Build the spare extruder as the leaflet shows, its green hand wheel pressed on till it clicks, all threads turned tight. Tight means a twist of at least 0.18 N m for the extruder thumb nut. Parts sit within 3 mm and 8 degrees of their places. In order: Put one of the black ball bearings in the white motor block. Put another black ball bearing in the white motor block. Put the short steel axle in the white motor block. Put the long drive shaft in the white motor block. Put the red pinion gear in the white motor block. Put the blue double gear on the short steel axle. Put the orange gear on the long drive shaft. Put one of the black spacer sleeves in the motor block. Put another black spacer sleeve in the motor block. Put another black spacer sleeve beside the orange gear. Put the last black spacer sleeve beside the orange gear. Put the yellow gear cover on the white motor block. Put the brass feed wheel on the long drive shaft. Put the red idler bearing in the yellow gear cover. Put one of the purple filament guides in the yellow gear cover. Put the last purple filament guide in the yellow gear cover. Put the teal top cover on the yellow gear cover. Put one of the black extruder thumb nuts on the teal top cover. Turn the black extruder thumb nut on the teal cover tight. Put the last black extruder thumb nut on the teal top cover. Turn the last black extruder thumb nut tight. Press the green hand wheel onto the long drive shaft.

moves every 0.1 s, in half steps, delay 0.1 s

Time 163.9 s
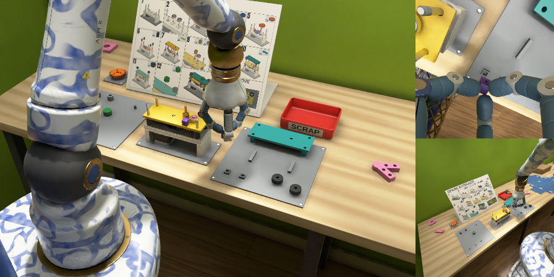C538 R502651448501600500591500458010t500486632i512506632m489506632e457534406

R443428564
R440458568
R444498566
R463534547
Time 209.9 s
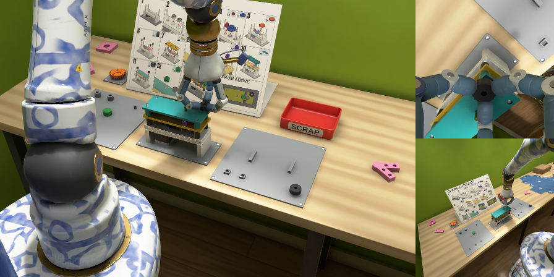C538 R492647465500600500473501404020t500481632i515508632m485509632e447537416

R500500500500500500500
hold
hold
hold
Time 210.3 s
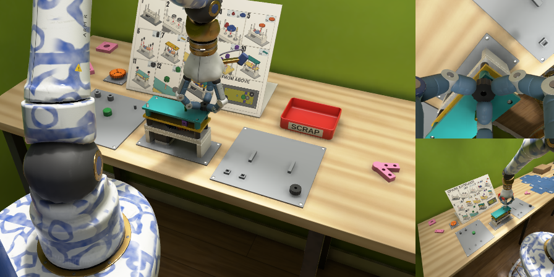C538 R492647465500600501473501404019t500481632i515508632m485508632e447537415

R500500500500500500500
hold
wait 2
Ri491492493
R498498501500494500500t500504498i496496497m505496497
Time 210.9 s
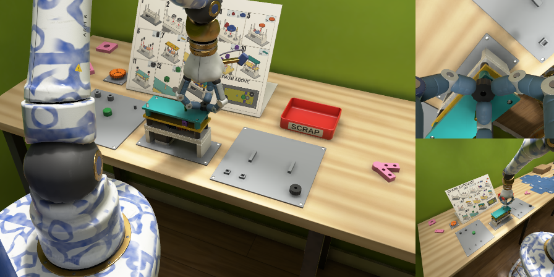C538 R492647464500600501473501404019t500481632i515508632m484508632e447537415

R498498504500488500500t500499500i499500500m501500500
R498498504500480500500i501501500m499501500
R497498502500468500500t500498500i501501500m498501500
R498498501500438500500t500498499i502500499m498501499
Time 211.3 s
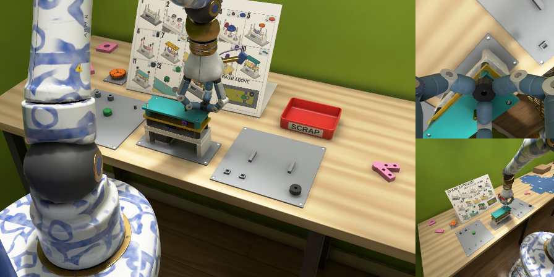C538 R492647465500600501480501402022t500480632i516510633m484509632e447537415

R500500500499410498500t500496500i502500499m497501500
R501500502499394498500t500498500i502499499
R500500500499392498500m498501500
R500498500500392500500
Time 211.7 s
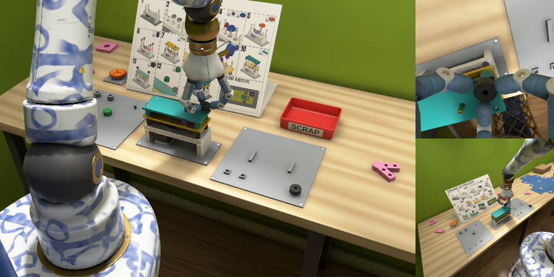C538 R492647465500600500537500407028t500477632i518510632m481510632e450537413

R500500500500392500500
R500500500501390497500i501501500
R500500500501390497500
R500498500500390500500m499501500
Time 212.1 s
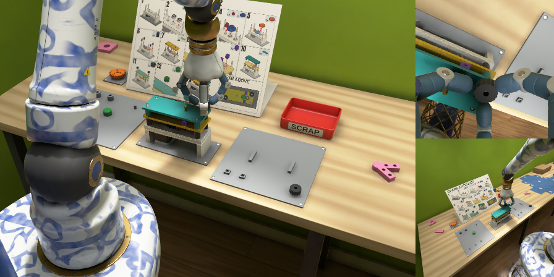C538 R492647465500600500591500460029t500477632i519510632m480511632e453536411

R500498500500392500500i501501500
R500500500500392500500m500501500
R499500498499390498500m500501500
R502500499499390498500m500500501
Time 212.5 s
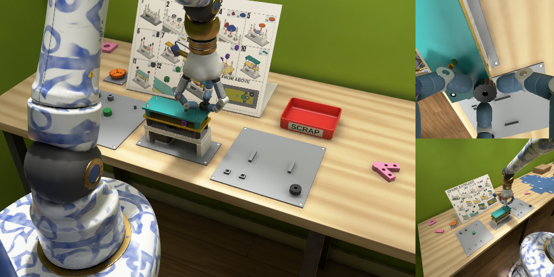C538 R492647465500600501593500536030t500477632i520511632m480511632e457536409

R500500500499390498500
R500500500500392500500
R500500500500392500500
R502500499499392498500
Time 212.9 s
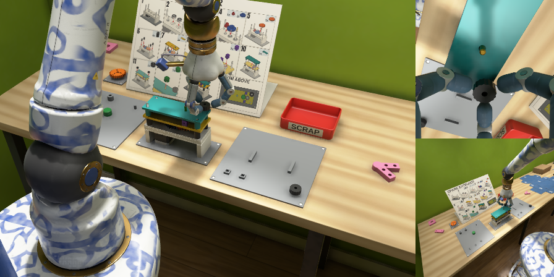C538 R492647465500600500540500592031t500477632i520511632m480512633e460535407

R500500500499390498500
R500500500499390498500
R500498500500390500500
R500498500500392500500
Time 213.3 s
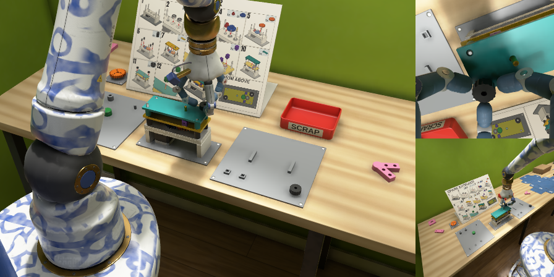C538 R492647465500600500464500593031t500477632i520511632m480511633e463536406

R500500500499392498500
R500500500499390498500
R500500500500390500500
R500500500500392500500
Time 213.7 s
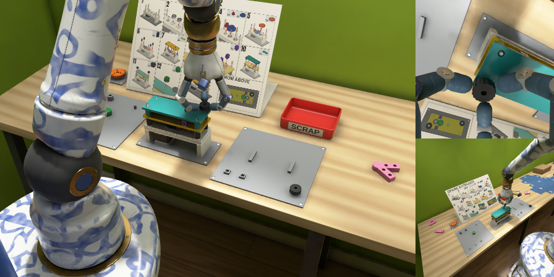C538 R492647465500600500409500541031t500477632i520511632m480511633e466536404

R502500499499390498500
R499500498499390498500
R499500498500392500500
R500500500500392500500
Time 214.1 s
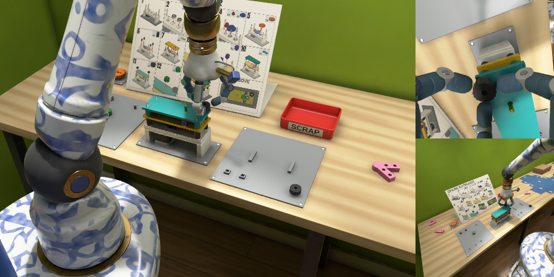C538 R492647465500600500407500464031t500477632i520511632m480511633e470537402

R502500499500398500500e527506486
R500500500500434500500
hold
hold
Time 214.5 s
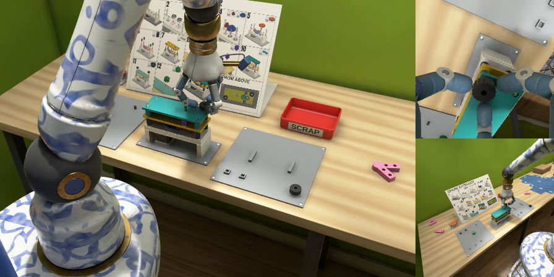C538 R492647465500600500449500414031t500477632i520511632m480511633e474538400

hold
R502498499502504499500t500503501i498499501m503499500
R502498499502510499500t500505501i496498501m505498500
R500500500500522500500t500505500i496498500
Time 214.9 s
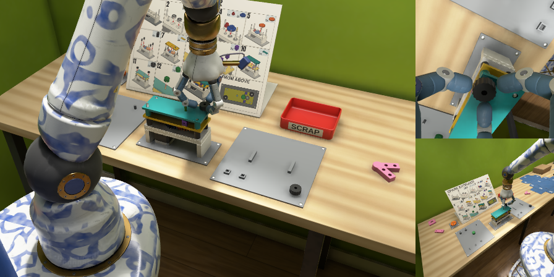C538 R492647465500600500450500413030t500477632i520511632m480511633e474538400

R500500500500538500500t500504500i495497500m505497500
R500500500500568500500t500499500i495497500m500499500
R500500500501598502500t500499499i499500499m501499499
R500500500501614502500t500503497i495498496m506496496
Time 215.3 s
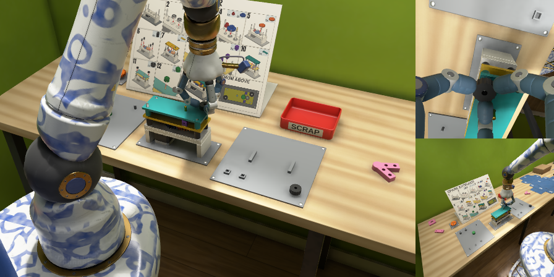C538 R492647465500600501427501431022t500481633i516509633m484510633e472537401

R501500502501616502500t500508495i491496493m510493493
R500500500501616502500t500509494i488494491m513491490
R500500500501616502500t500508495m512492491
R500498500500616500500
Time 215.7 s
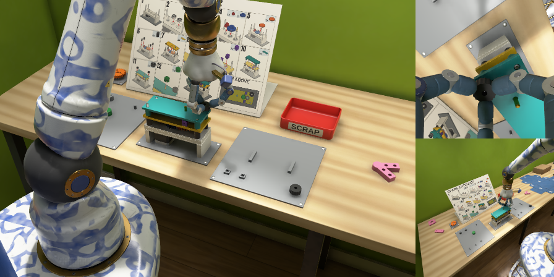C538 R492647465500600501400500506019t500482632i515508632m485510632e468536403

R500498500498618501500
R500498500501618502500
R500498500501616502500
R500498500501616502500
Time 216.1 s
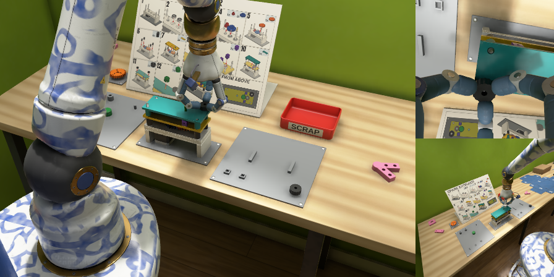C538 R492647465500600500438500578019t500482631i515508632m485510632e464536405

R500498500501616502500
R500498500501616502500
R500498500501618502500
R500498500501618502500
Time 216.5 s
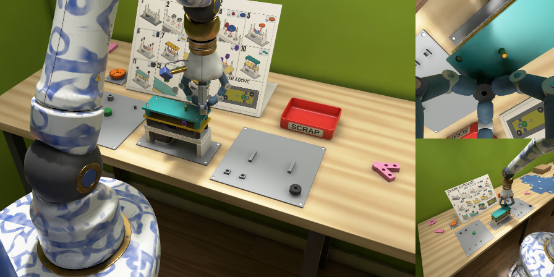C538 R492647465500600500516500599019t500482631i515508632m485510632e461535407

R500498500501618502500
R500498500501616502500
R499498498501616502500
R499498498501616502500
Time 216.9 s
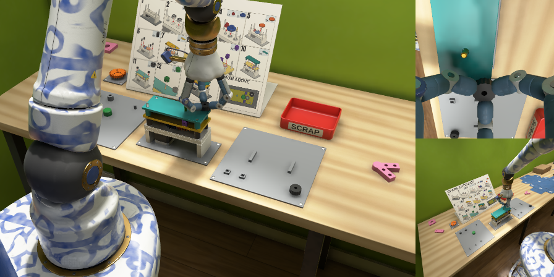C538 R492647465500600500584500554019t500482632i515508632m485509632e457536409

R499498498501618502500
R499498498501618502500
R497498499500616500500
R497498499500616500500
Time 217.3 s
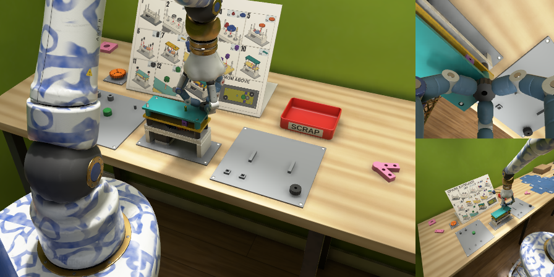C538 R492647465500600501597500474019t500482632i515508632m485510632e454536411

R498498501501616502500
R498498501501616502500
R498500501501616502500
R498500501501616502500
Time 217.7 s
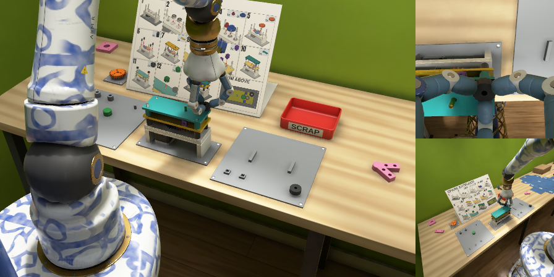C538 R492647465500600500545500411019t500482632i515508632m485510632e450536413

R498498501499608503500
R498498501498570501500t500507496i489493493m513493491
R498500501500528500500
hold
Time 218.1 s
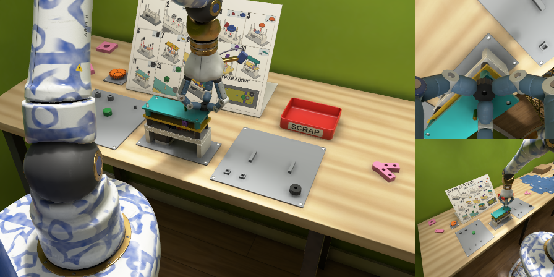C538 R492647465500600500477500403019t500482632i515508632m485510632e447537416

hold
R498498501500494500500t500506497i491495495m510495494
R498498501500490500500t500502499i497498498m503498498
R498498501500482500500t500499500i501500500m499500500
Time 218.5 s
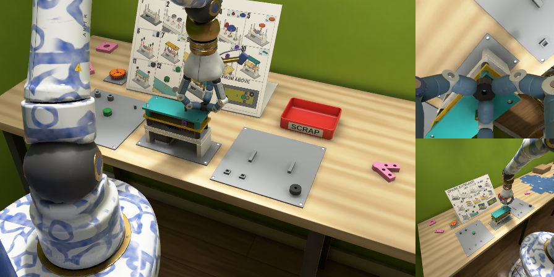C538 R492647465500600501475501403019t500482632i515508632m485510632e447537416

R498500501499468498500t500498500i501500500m499501500
R500500500499438498500t500497500i502501500m498501500
R500500500499408498500t500497500m497502500
R500500500500394500500t500497500i503501499m497502500
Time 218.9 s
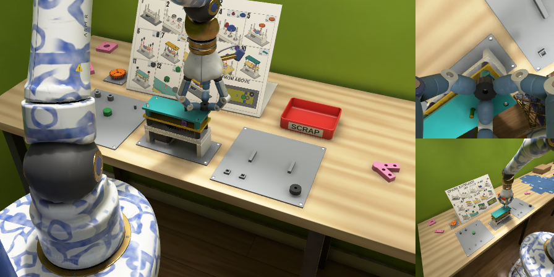C538 R492647465501600500499500400023t500480632i517510632m484510633e448537415

R500500500500390500500i503501499
R500500500499390498500
R502498499499390498500t500499500i501501500m498501500
R500498500499390498500m499500500
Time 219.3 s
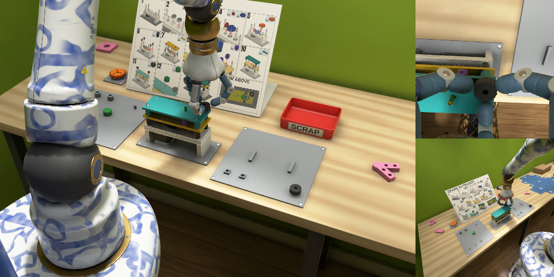C538 R492647465500600500569500428029t500478632i520511632m481512633e451536412

R500500500500392500500t500499501i500501501m499500500
R500500500500392500500
R502500499500392500500
R500498500500390500500
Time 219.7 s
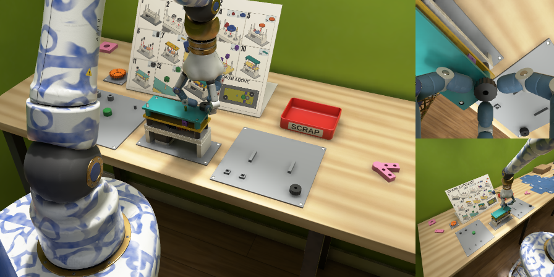C538 R492647465500600500600500498030t500477632i520512632m480512633e455536410

R500500500499390498500
R500500500501390497500
R500500500500390500500
R502500499499390498500
